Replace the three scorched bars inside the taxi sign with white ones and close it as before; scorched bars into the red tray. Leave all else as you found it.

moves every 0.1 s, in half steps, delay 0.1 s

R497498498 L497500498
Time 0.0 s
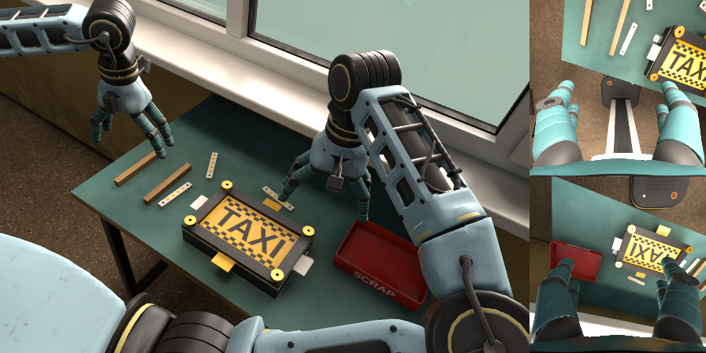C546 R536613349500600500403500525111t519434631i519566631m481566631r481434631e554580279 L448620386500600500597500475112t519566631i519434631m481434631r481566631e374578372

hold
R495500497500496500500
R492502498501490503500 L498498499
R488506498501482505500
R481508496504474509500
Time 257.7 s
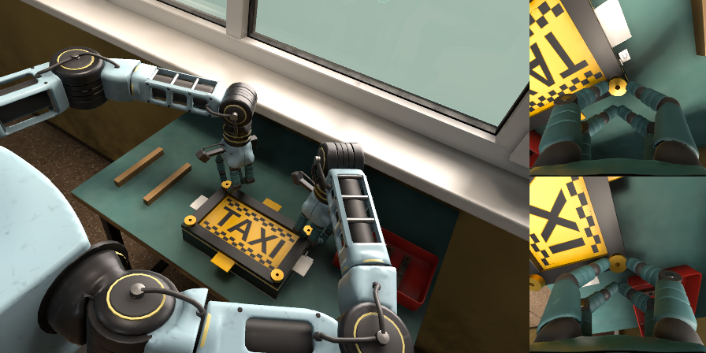C546 R542663366500600500581500559018t518483630i519518630m481505626r481496626e540615289 L498663402500600500461500592018t518517630i519482631m481495626r481505626e421604407

R475498495500646500500t501524488i500462477m500476484r500524484e500498500 L495496476501646498500t500477489i500537478m500522486r500479486
R475498500500646500500t500523490i500465480m500478487r500522486 L491496476500646500500t500478490i500535480m500520488r500480488
R475496507500646500500t500521491i500466482m500480488r500520488 L484498479500646500500t500479491i500534481m500519489r500481489
R478496510500646500500t500520491i500468483m500481489r500519488 L480498482502644501500t500480491i500533482m500518489r500482490
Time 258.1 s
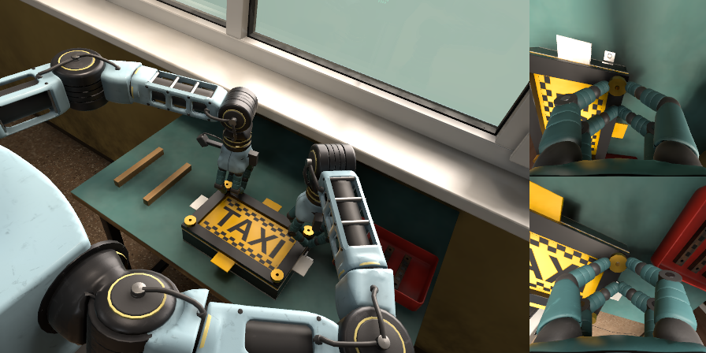C546 R539663365500600500597500475018t519483630i519518630m481506626r481496626e540615288 L498663398500600500546500589018t518517630i519482631m481495626r481505626e421604407

R480498514500646500500t500520492i500469485m500483490r500517490 L477498487501644498500t500481492i500532483m500517490r500483490
R485498519500646500500t500519493i500471486m500484491r500516491 L475496491500644500500t500482493i500530485m500515492r500485492
R489498519500646500500t500518493i500472487m500485492r500515492 L474496497500644500500i499529486m500514492r500486492
R493498521500644500500t500517493i500474487m500487492r500514492 L474498501500646500500t500483494i499528487m500513493r500487493
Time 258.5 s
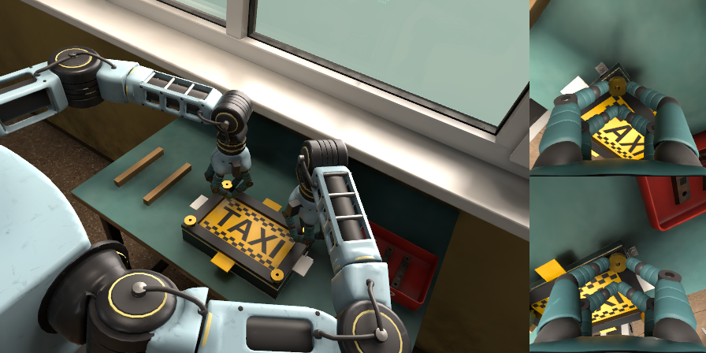C546 R536663368500600500541500409019t519482630i519517631m481506627r481495627e540616291 L495663395500600500598500521019t518517630i519482631m481495627r481506626e419604409

R500498521500644500500t500515494i500476489m500489494r500512494e499504527 L475498507500646500500t500484494i499526488m500512494r500488494
R503498520500646500500t500514495i500478491m500491496r500510495e499500522 L478498510500646500500t500485495i499525489m500510495r500490495
R508498518500646500500i500479491r500509495 L482498515500644500500t500487495i499523490m500509496r500492496
R512498516501646498500t500513495i500480491m500492496 L485498519500644500500t500488496i499521492m500507497r500493497
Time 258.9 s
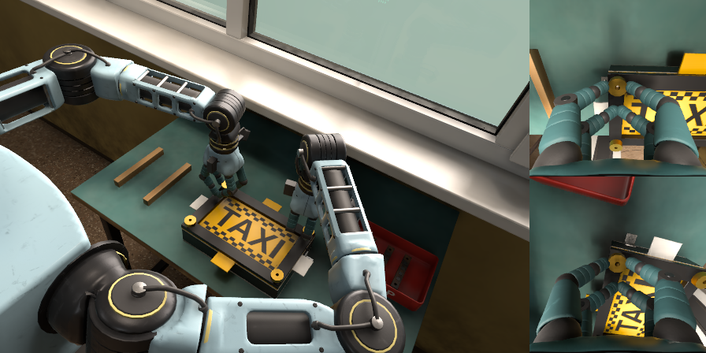C546 R536663371500600500456500410019t519482630i519518631m481506627r481495627e540617295 L491663396500600500578500437019t518517630i519482631m481495627r481506627e416605412

R516498512501646498500i500481492m500493496r500508496 L490498522500644500500t500489496i499519492m500505497r500495497
R518498508500646500500t500512496i500482493m500493497r500507497 L494498522501646498500t500490497i499518493m500504498r500496498
R520498502500646500500 L499498522501646498500t500491497i499517494m500503499r500497499
R520498497500646500500m500493497 L503498523500646500500i499516494r500497499
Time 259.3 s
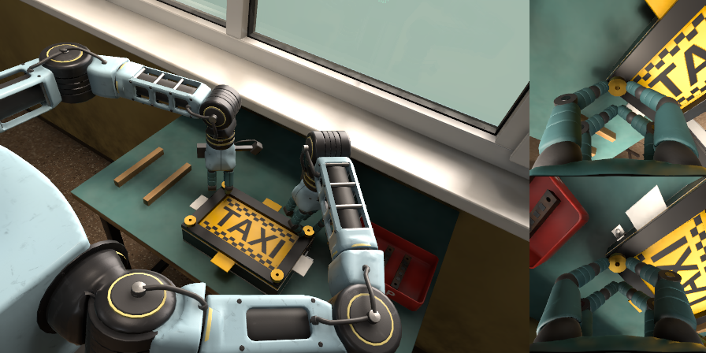C546 R539663374500600500403500477019t519482630i519518631m481507627r481495627e539618298 L489663400500600500501500400019t518518631i519482631m481494627r481506627e413605414

R518498492500644500500m500494497r500506497 L510498519500644500500i499515494m500502499r500498499
R518498489500644500500t500511496i500483493 L513498517500644500500i499515494r500498499
R513498485498646499500i500484494m500495498r500505498 L516498512501644498500t500491497i499514495m500502499
R510498483498638499500t500510497 L518498508501638498500i498515495
